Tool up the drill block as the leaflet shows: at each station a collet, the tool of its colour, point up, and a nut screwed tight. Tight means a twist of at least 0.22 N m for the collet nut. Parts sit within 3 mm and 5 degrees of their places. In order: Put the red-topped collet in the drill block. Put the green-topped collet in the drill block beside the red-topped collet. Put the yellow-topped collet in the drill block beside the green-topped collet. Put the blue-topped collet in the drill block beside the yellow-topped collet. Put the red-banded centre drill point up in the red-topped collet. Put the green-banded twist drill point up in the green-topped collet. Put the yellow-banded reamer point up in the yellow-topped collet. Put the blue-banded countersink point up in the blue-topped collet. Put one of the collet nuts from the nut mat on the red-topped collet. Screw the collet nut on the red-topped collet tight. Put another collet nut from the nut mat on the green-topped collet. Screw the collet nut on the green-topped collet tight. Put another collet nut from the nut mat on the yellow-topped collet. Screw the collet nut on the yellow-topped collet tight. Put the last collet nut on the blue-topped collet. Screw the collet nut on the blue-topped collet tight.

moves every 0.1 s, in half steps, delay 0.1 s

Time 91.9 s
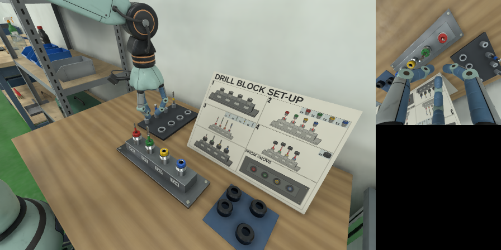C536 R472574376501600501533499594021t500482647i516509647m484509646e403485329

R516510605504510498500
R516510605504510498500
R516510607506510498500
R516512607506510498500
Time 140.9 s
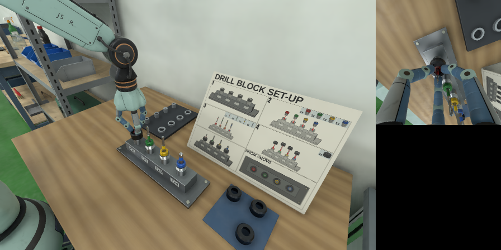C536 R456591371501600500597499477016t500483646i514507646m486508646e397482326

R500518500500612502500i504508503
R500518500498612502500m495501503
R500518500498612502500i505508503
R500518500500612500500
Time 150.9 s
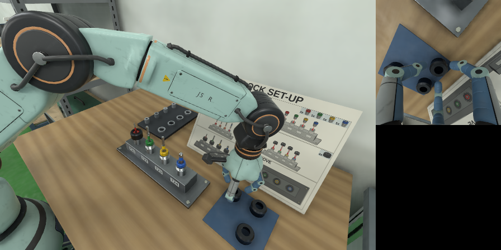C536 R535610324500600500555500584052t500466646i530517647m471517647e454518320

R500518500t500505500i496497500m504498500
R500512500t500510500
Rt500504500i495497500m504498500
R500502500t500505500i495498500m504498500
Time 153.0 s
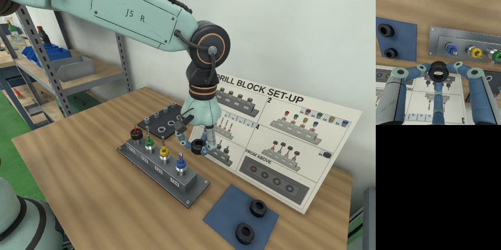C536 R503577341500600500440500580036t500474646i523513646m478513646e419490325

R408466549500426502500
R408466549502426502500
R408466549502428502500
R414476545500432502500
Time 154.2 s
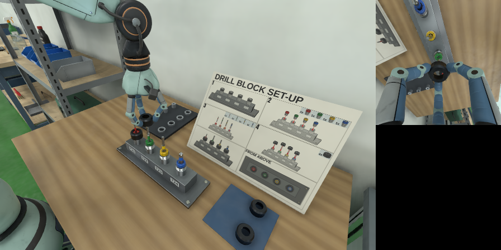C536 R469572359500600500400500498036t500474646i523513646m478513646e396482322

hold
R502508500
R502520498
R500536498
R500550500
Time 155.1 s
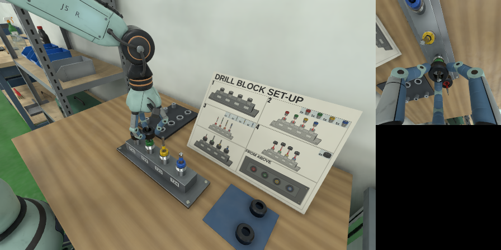C536 R470587359500600500400500498036t500474646i523513646m478513646e402484326

R498524500
R498516500
R500510500
R500510500500502500500
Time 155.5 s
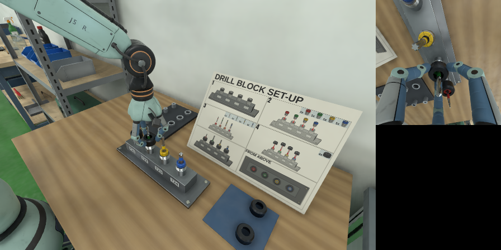C536 R470592359500600500400500498036t500474646i523513646m478513646e403484327

R500508500500512500500
R500508500500522500500
R500506500500530500500
R502504498500536500500
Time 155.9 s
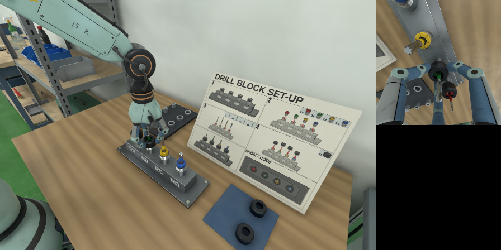C536 R469594359500600500400500509036t500474646i523513646m478513646e404484327

R502502498500538500500
R502502498498534500500
R500502498498522500500
R500502498500508500500
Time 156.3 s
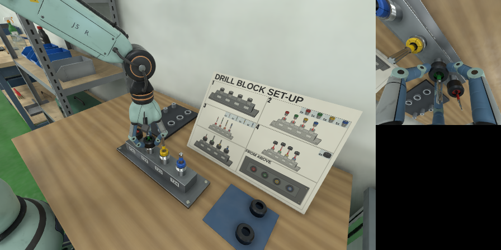C536 R470594359500600500406500534036t500475646i523513646m478513646e404484327

hold
hold
R502500498t500507498i492494497m508495497
R502498498t500501500i499500500m501500500
R502496498t500498500i502501500m498501500
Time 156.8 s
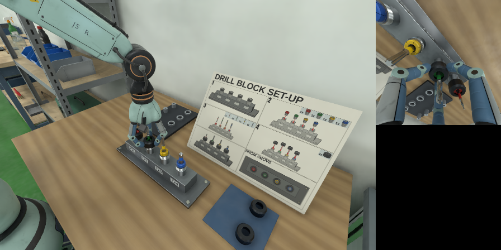C536 R470594359500600500407500536037t500474646i524514646m477514646e404484327

R500492500t500496500i503501500m497502500
R500486500
R500480502t500505500i500499500m500499500
R500478502t500511500i500500501m500499500
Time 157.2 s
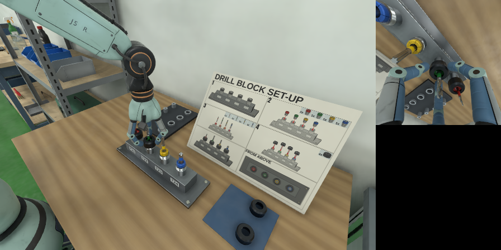C536 R470591359500600500407500536042t500472646i526515646m474515646e403484326

R500480500500498500500t500511500i500501500
R500488500500484500500t500501500i498499500m502499500
R500494500500468500500t500498500i496498499m504498500
R500498500500462500500t500504500i490494500m509495500
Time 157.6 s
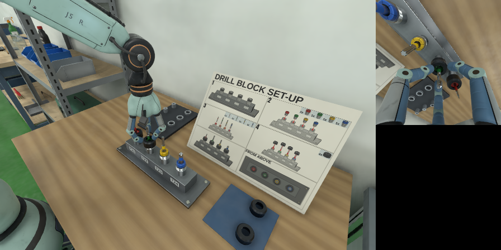C536 R470588359500600500403500524035t500479646i524514647m476514646e402483326

R500500500500462500500t500501500i499499500m501500500
R500502500500460500500t500502500i500500499m500500499
R500502500500460500500t500501500i495497500m504497500
R500504500500462500500i496498500m503498500
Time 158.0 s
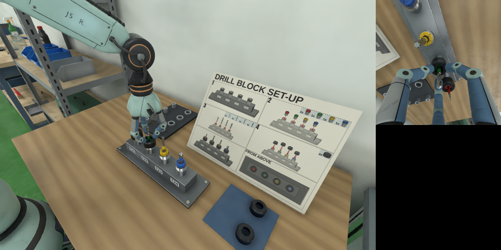C536 R470588359500600500400500495028t500482646i521512646m479512646e402483326

R500504500500464500500
R500502500500476502500
Ri499499500m501499500
Ri498498500m503498500
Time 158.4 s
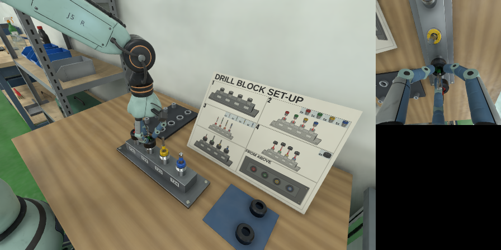C536 R470589359500600500403499477022t500483646i517510647m482510646e402484326

Ri499499500m501499500
R500502500t500502499i497498499m502499499
R500508500t500501499i498499499m502499499
R500514500500508500500t500504498i494497497m506497497
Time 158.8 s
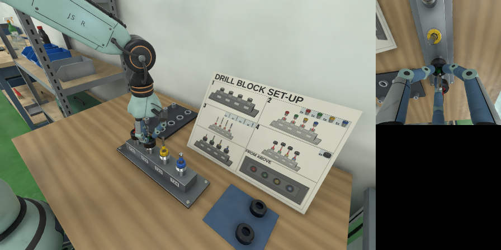C536 R470590359500600500403500477018t500484646i515508646m484509646e403484326

R500510500500546500500t500505498i492496497m508496497
R500510500500588500500t500504499i495498498m505497498
R498508498498610500500
R496506498498612500500
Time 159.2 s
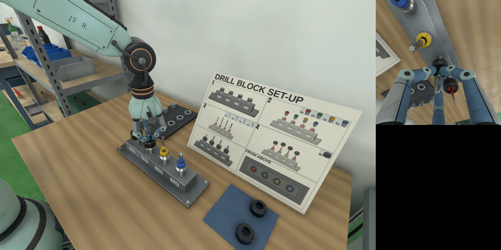C536 R470590359501600500405500530008t500486645i510505644m490507643e403484326

R496506500498614502500
R496506500500614502500
R496506500500614502500t500497502i506504504m494503504
R496506502500614502500t500496502i507504504m493503504
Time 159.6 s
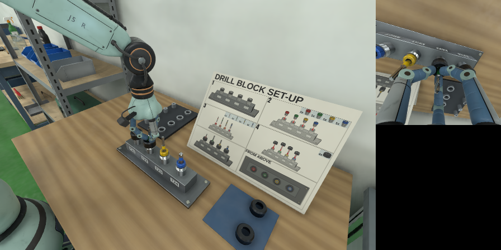C536 R470590359501600500458500591010t500485645i510506644m489507644e402484326

R498506502500614502500t500496502m493503504
R498508500500612500500m493503504
R498508500498614500500t500497501i506504503m493504504
R498508502500616502500m492504504
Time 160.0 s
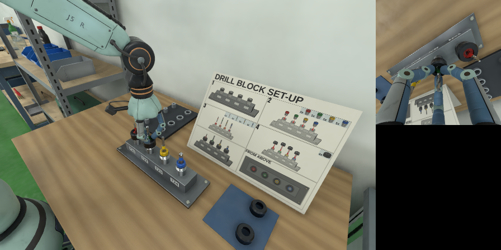C536 R470590359501600500540500592015t500482647i513506645m488508645e402484326

R500510502500614502500i506505503m492503504
R500510500500612502500i506505503m491503504
R500510500498614502500i506506503
R500510500498614500500t500500501i506506503m491503504
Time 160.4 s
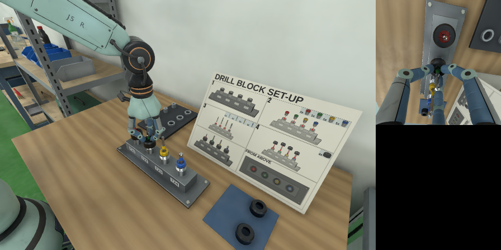C536 R470590359500600500595500532017t500481647i514507646m487509646e402484326

R500512500498614500500t500501500i506506503m490503504
R500512498500614502500t500502499i506506503
R500512498500614502500i506506503m490502504
R500512498500614500500
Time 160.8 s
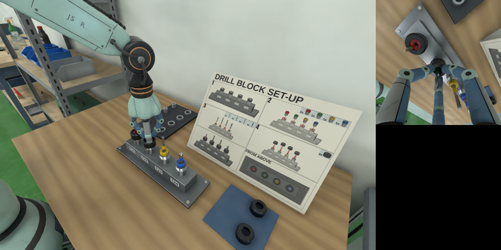C536 R470590359500600500587500451017t500482647i514508646m487509646e402484326

R500512500500614500500m489502504
R500512500500614502500i506506503
R500512500500614502500m489502504
R498512500498614500500i498498499
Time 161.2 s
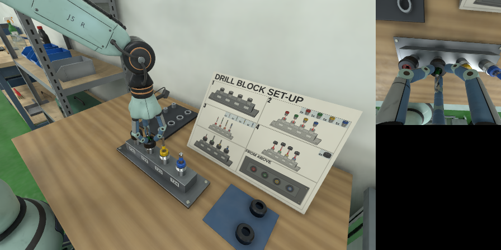C536 R470590359500600500521500402023t500482647i520513649m486509646e403484326

R498512500498612500500i496496498
R498512500500612500500i496495498m489501504
R498512502500614500500i497497499
R498510502500608500500
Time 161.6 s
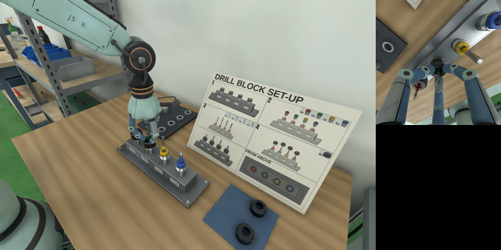C536 R470590359500600500443500418019t500482646i516509647m486509646e403484326

R500504502500568500500
R500498502500518500500m488501504
R500498502500460498500m489501504
R498500502500414498500m496501501
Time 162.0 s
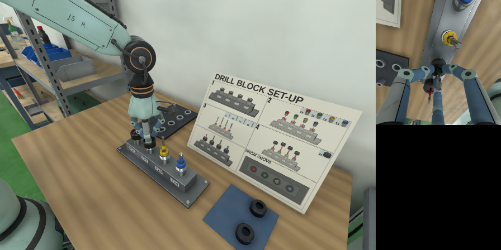C536 R470590359500600500430500428024t500483646i515509647m476510650e402484326

R498500500500394500500m507499498
R500500500500390500500m509499497
R502500500502390500500m508499497
R500500500502390502500
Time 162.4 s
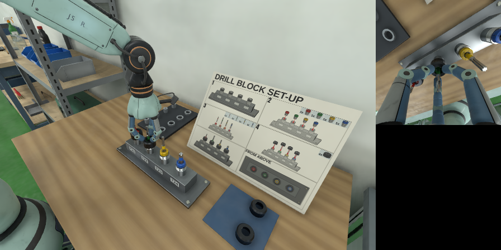C536 R470590359500600500504500400020t500483646i515509647m482509648e402484326

R500500498500390500500
R500500500500388500500
R500500500502388500500
R500500500502390500500
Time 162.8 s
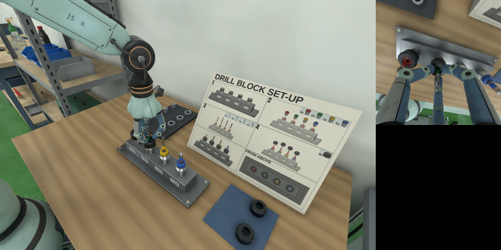C536 R470590359500600500576500435019t500483646i515509647m485509647e402484326

R500500500500390500500
R500500500500390500500
R500500500500390502500
R500500500500390502500
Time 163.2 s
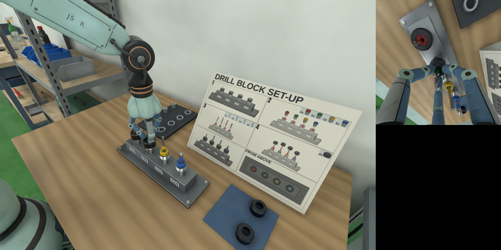C536 R469589359500600500599500511019t500483646i515509647m485509647e402484326

R500500500502390500500
R500500500502390500500
R500500500500388500500
R500500500500388500500
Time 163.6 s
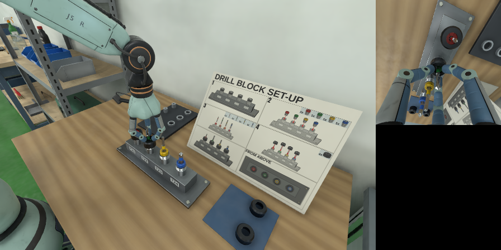C536 R470589359500600500559500581019t500483646i515509647m485509647e402484326

R500500500500390500500
R500500500502392500500
R500500500502390500500
R500500500500390500500
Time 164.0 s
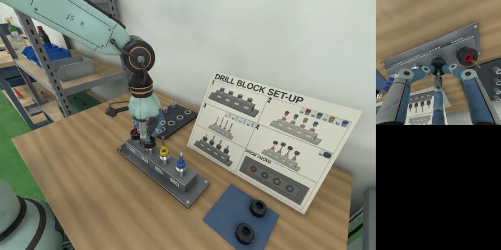C536 R470589359500600500482500598019t500483646i515509647m485509647e402484326

R500500500500388500500
R500500500500396500500
R500500500500434500500
R500500500500476500500
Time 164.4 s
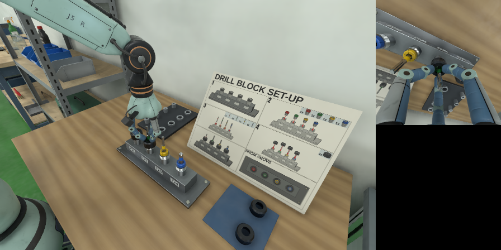C536 R470589359500600500423500564019t500483646i515509647m485509646e402484326

hold
hold
R500508500
R500514500500508500500
R500512500500546500500
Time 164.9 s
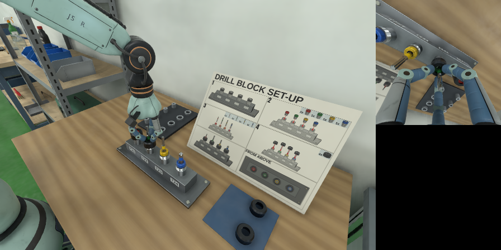C536 R470590359500600500422500563018t500483646i515508646m485509646e403484326

R500512500500588500500
R502510500498606500500i501502501
R502510500498610500500i501503501m499500501
R500510500498612500500
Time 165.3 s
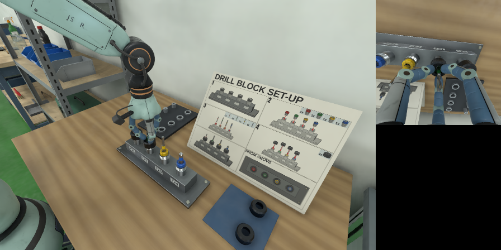C536 R470590359500600500474500596017t500483646i515506646m486509646e402484326

R500510500498614500500i500504502m498499502
R500510500498612500500i501505502
R500510500500612502500
R500510500500614502500m497500502
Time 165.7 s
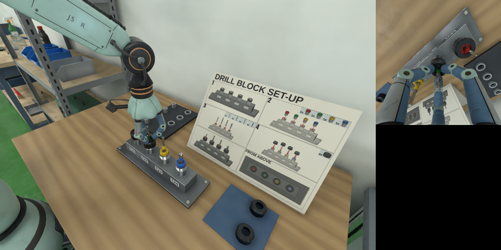C536 R470590359501600500553500585017t500482647i514507646m486508646e402484326

R500510500498614502500t500501500i502505502
R500510500498610500500
R500510502500612500500m496500503
R500510502500614500500i503506503
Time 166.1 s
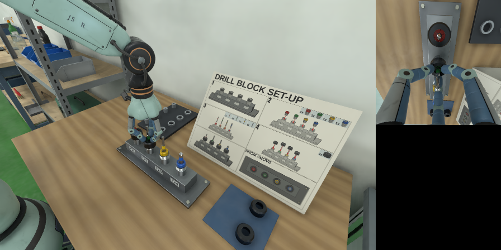C536 R470590359501600500598499519017t500482647i514507646m486508646e402484326

R500512500500612502500t500502500
R500512500500612502500
R500512502500612502500
R500512502500612500500t500502499i504504502m496501502
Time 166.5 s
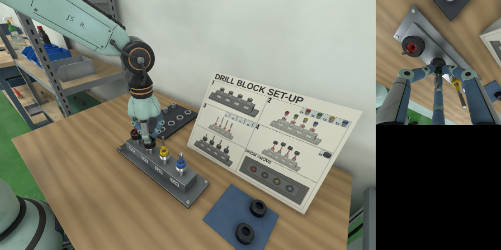C536 R469590359500600500580500441017t500482647i514509647m486508647e402484326

R500512502498614500500m496500502
R502512500500612502500
R502512500500610500500t500501499i505503502m495500502
R500512500500612500500
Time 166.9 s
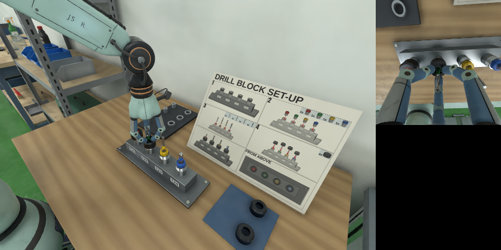C536 R470590359500600500511500401017t500484647i513510647m485509647e403484326

R500512502500614500500t500499500
R500512502500614500500i505502502
R500512502498606500500m495499502
R502506502500566500500i506501502
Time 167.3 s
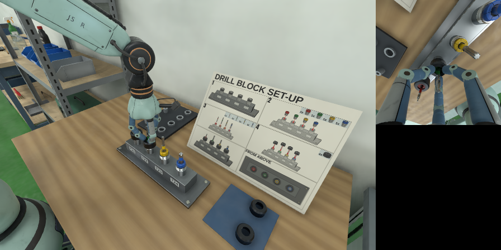C536 R469590359500600500434500425018t500483646i514510646m486510647e403484326

R502500502500518500500
R500498500500460500500
R500500500500414500500i500499500
R500500500502392500500i497498498m498501500
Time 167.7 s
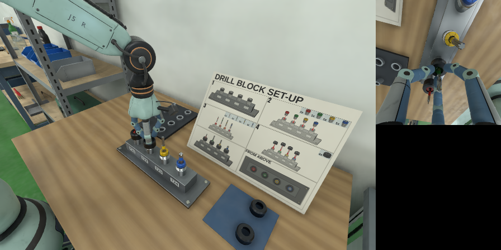C536 R470590359500600500437500422023t500483646i519511648m482507648e402484326

R500500500502390500500i496498498m499501500
R500500500502390500500m501501499
R500500500500390500500m503501499
R500500500500388500500m504501499
